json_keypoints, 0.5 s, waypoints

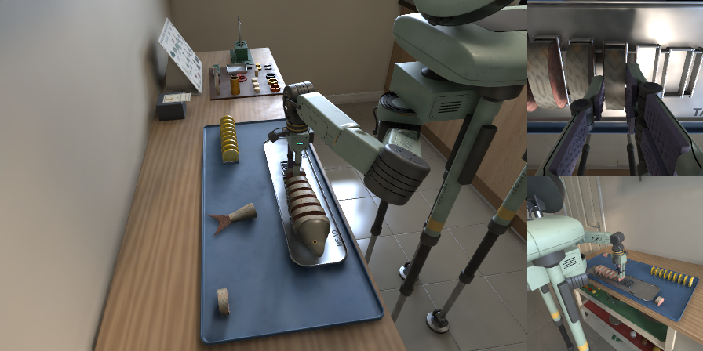R 511 -44 62, 0 0 -100, 0 -100 0, 19. Base. Camera 708 758 700, -9 -77 -63, -99 14 -2
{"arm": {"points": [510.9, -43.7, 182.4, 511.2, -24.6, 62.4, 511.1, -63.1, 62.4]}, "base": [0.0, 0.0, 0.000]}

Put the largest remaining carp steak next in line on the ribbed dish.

{"arm": {"points": [510.8, -43.2, 170.8, 511.2, -26.5, 50.7, 511.0, -60.4, 50.8]}}
